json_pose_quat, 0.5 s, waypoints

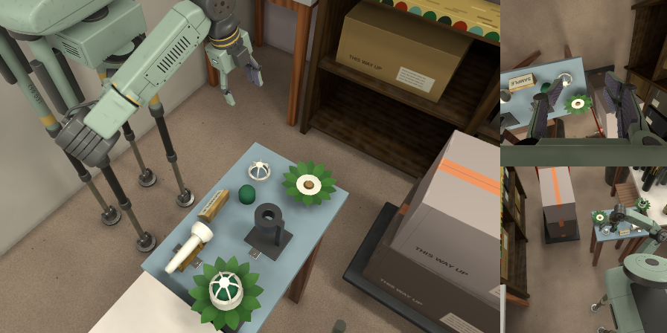R 566 54 1063, 13 17 -98, 20 96 20, 71. Base. Camera 955 -501 1669, -33 49 -81, 84 54 -1
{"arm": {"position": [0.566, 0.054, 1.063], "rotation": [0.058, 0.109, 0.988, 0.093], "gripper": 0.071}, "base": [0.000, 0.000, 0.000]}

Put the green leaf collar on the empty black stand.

{"arm": {"position": [0.648, 0.002, 1.006], "rotation": [0.158, 0.299, 0.906, 0.255], "gripper": 0.026}}
